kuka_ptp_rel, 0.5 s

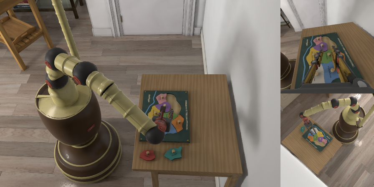R joints 0 26 45 43 49 94 56, 658 214 92, -34 75 -57, 91 42 0, 32. Torso joints 43. Camera 1145 -432 1239, -46 45 -77, 76 65 -8

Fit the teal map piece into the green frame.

PTP_REL {A1 7.95, A2 5.62, A3 -4.53, A4 -3.59, A5 3.16, A6 -5.17, A7 7.05}
GRIP(83.0)
